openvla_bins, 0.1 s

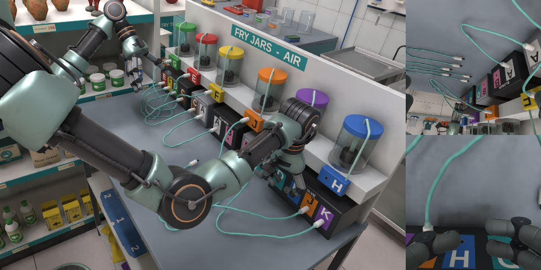R 209 141 807, 0 77 64, -62 -50 60, 23, tips 0 -21 129, 12 19 130, -12 20 131. L -163 -184 990, 49 85 16, 56 -45 69, 126, tips 0 75 146, 12 -74 146, -12 -74 147. Base. Camera 1516, 7 -80 -59

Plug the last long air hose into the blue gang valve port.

120 129 142 128 128 128 46 128 128 128 128 128 128 128 128 128 128 128 128 128 128 128 255 128 128 128 128 128 128 128 128 128 128 128 128
